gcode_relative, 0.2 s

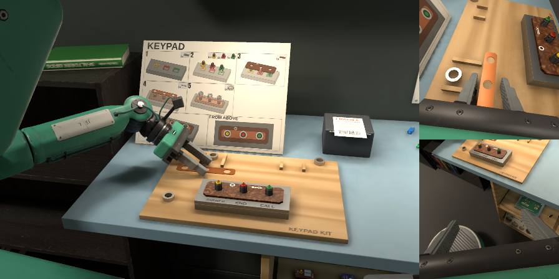R 374 -320 184, 49 54 -68, 72 -69 -4, 110. L 766 67 27, 7 -79 -61, -100 -9 -1, 40. Camera 0 -205 523, 84 28 -46, 30 -95 -3

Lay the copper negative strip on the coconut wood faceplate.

G4 P0
